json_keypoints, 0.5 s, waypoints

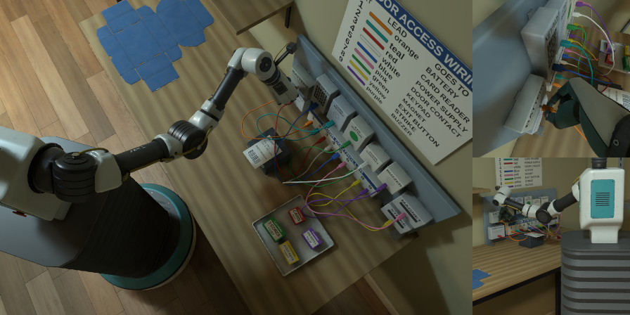R 557 -611 161, 56 -13 -82, -62 -72 -31, 0, tips 14 36 124, 16 58 126, 6 44 69, -10 41 62, -22 40 56. Base. Camera -108 -664 1216, 33 15 -93, 29 -95 -5
{"arm": {"points": [489.5, -594.9, 259.6, 562.8, -603.3, 164.5, 550.5, -617.8, 158.4], "thumb": [14.2, 36.2, 123.7], "index": [15.5, 58.3, 126.2], "middle": [6.3, 43.7, 69.3], "ring": [-9.6, 41.0, 61.7], "little": [-21.6, 39.9, 55.7]}, "base": [0.0, 0.0, 0.000]}

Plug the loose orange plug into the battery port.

{"arm": {"points": [498.3, -598.5, 261.5, 572.7, -607.1, 167.1, 559.7, -620.8, 160.3], "thumb": [17.0, 67.8, 108.6], "index": [21.9, 25.6, 109.1], "middle": [6.3, 43.9, 64.2], "ring": [-10.1, 41.6, 57.4], "little": [-21.0, 40.4, 52.3]}, "base": [-0.3, 0.2, -0.001]}
